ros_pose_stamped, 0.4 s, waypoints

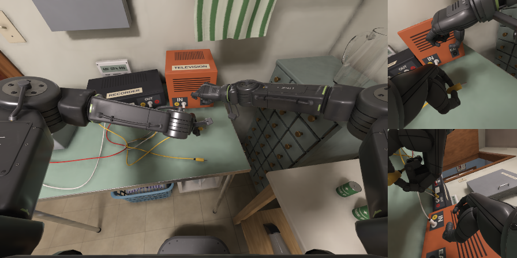R 618 -27 128, 52 37 -77, 5 89 46, 13, tips 14 22 90, 14 58 91, 5 37 62, -8 34 55, -18 33 50. L 503 -20 74, 7 -36 -93, -99 -17 0, 2, tips 15 -28 90, 15 -47 91, 5 -38 53, -9 -35 48, -18 -35 43. Base. Head 0 50. Camera 129 -6 529, 64 0 -77, 0 -100 0
right_pose: {position: {x: 0.6182, y: -0.0269, z: 0.1281}, orientation: {x: 0.086, y: 0.937, z: 0.220, w: 0.256}}
right_gripper: {position: 0.0129}
right_thumb: {thumb_x: 0.0144, thumb_y: 0.0217, thumb_z: 0.0899}
right_index: {index_x: 0.0144, index_y: 0.0576, index_z: 0.0913}
right_middle: {middle_x: 0.0048, middle_y: 0.0369, middle_z: 0.0622}
right_ring: {ring_x: -0.0080, ring_y: 0.0336, ring_z: 0.0551}
right_little: {little_x: -0.0178, little_y: 0.0329, little_z: 0.0499}
left_pose: {position: {x: 0.5028, y: -0.0199, z: 0.0738}, orientation: {x: 0.751, y: -0.632, z: 0.145, w: 0.121}}
left_gripper: {position: 0.0017}
left_thumb: {thumb_x: 0.0147, thumb_y: -0.0281, thumb_z: 0.0899}
left_index: {index_x: 0.0155, index_y: -0.0473, index_z: 0.0911}
left_middle: {middle_x: 0.0054, middle_y: -0.0375, middle_z: 0.0531}
left_ring: {ring_x: -0.0085, ring_y: -0.0352, ring_z: 0.0475}
left_little: {little_x: -0.0182, little_y: -0.0347, little_z: 0.0432}
base: {forward: 0.0000, left: 0.0000, turn_left: 0.000}
head: {pan: -0.002, tilt: 0.873}

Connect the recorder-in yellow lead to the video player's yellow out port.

right_pose: {position: {x: 0.6187, y: -0.0232, z: 0.1281}, orientation: {x: 0.088, y: 0.937, z: 0.218, w: 0.258}}
right_gripper: {position: 0.0133}
right_thumb: {thumb_x: 0.0150, thumb_y: 0.0218, thumb_z: 0.0898}
right_index: {index_x: 0.0144, index_y: 0.0575, index_z: 0.0913}
right_middle: {middle_x: 0.0047, middle_y: 0.0370, middle_z: 0.0624}
right_ring: {ring_x: -0.0081, ring_y: 0.0335, ring_z: 0.0545}
right_little: {little_x: -0.0175, little_y: 0.0330, little_z: 0.0492}
left_pose: {position: {x: 0.5029, y: -0.0177, z: 0.0737}, orientation: {x: 0.751, y: -0.632, z: 0.146, w: 0.122}}
left_gripper: {position: 0.0000}
left_thumb: {thumb_x: 0.0168, thumb_y: -0.0436, thumb_z: 0.0815}
left_index: {index_x: 0.0188, index_y: -0.0333, index_z: 0.0825}
left_middle: {middle_x: 0.0054, middle_y: -0.0376, middle_z: 0.0531}
left_ring: {ring_x: -0.0088, ring_y: -0.0345, ring_z: 0.0481}
left_little: {little_x: -0.0176, little_y: -0.0338, little_z: 0.0432}
base: {forward: -0.0029, left: 0.0751, turn_left: 0.092}
head: {pan: 0.000, tilt: 0.872}
